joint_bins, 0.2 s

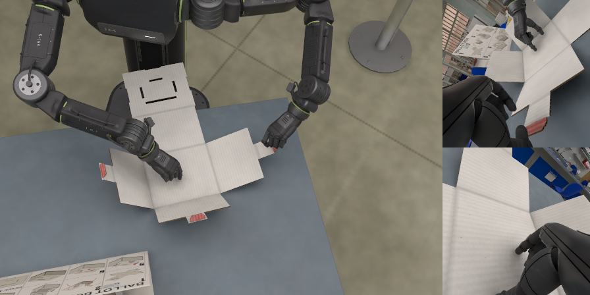R joints 71 5 -93 85 66 -47 9, 444 172 15, 0 1 -100, 26 97 1, 41, tips 11 2 105, 11 75 107, 5 37 61, -8 34 55, -18 33 49. L joints 90 118 -105 114 125 -43 -75, 331 464 92, 27 2 -96, -67 72 -17, 13, tips 14 -22 91, 14 -57 91, 5 -37 62, -8 -34 56, -18 -33 50. Torso joints 665. Base. Camera 1067 343 1489, -44 -2 -90, -16 98 6

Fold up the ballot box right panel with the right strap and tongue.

128 128 128 128 128 128 128 155 128 128 128 128 128 128 128 128 128 128 128 128 128 128 128 128 128 128 128 128 128 128 41 128 128 128 128 128 128 128 128 128 128 128 128 128 128 128 128 128 128 128
